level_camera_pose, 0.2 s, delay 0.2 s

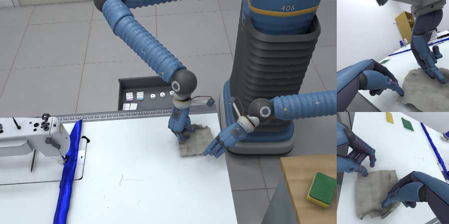R 26 1020 741, 31 93 20, -60 35 -72, 6, tips 16 26 144, 15 59 142, 7 34 81, -9 31 71. L 89 1017 655, -56 83 -6, 54 42 73, 6, tips 16 -25 144, 16 -59 142, 6 -34 81, -9 -32 71. Camera 1148, -4 77 64, 100 5 0
R506755435531593520440535428006t500500500i500500500m500500500r500500500 L522754414444583494554542573006t500500500i500500500m500500500r500500500

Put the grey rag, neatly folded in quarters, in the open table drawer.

R501756439530592525457537418011t499499500i498506502 L522756414444583493554543573010t497504500i499501501m500500499
